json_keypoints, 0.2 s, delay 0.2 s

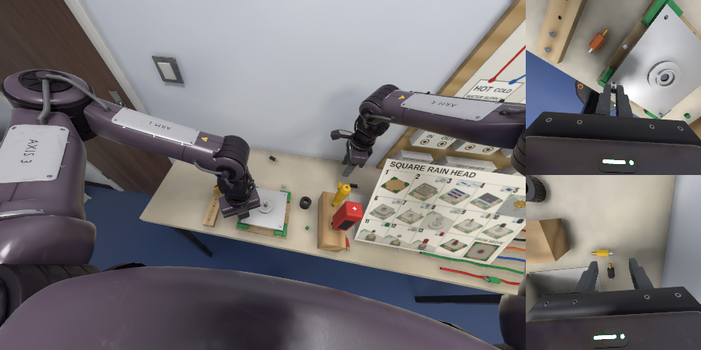R 592 -238 99, 0 0 -100, 100 -5 0, 50. L 348 115 77, 0 0 -100, 48 -88 0, 8. Base. Camera 129 11 634, 58 9 -81, 16 -99 0
{"right": {"points": [593.0, -238.0, 218.6, 557.5, -236.0, 98.8, 627.4, -239.7, 98.5]}, "left": {"points": [347.9, 114.7, 196.9, 354.6, 102.7, 76.9, 341.2, 127.1, 76.9]}, "base": [0.0, 0.0, 0.000]}

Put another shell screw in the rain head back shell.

{"right": {"points": [593.3, -237.6, 219.4, 557.9, -235.5, 99.6, 627.7, -239.2, 99.3]}, "left": {"points": [347.0, 114.2, 184.1, 351.9, 105.2, 64.1, 342.3, 122.8, 64.1]}, "base": [0.0, -0.2, 0.000]}
